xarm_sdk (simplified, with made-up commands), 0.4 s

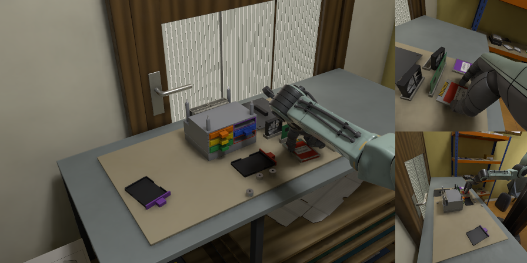R 666 -23 33, 34 2 -94, 8 -100 1, 26, tips 20 24 149, 20 86 150, 8 53 80, -13 50 72. Base. Camera -113 491 654, 82 -22 -53, -29 -95 -6
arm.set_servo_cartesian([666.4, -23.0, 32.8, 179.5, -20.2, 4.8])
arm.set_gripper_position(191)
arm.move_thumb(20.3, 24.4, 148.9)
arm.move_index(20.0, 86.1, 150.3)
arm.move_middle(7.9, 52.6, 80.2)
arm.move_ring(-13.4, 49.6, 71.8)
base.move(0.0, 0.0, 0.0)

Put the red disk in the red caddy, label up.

arm.set_servo_cartesian([662.7, 1.6, 56.3, 180.0, -19.6, 15.6])
arm.set_gripper_position(80)
arm.move_thumb(20.1, 35.8, 146.9)
arm.move_index(21.0, 74.5, 148.3)
arm.move_middle(7.9, 53.1, 76.4)
arm.move_ring(-13.4, 50.8, 67.9)
base.move(0.3, 0.0, 0.0)
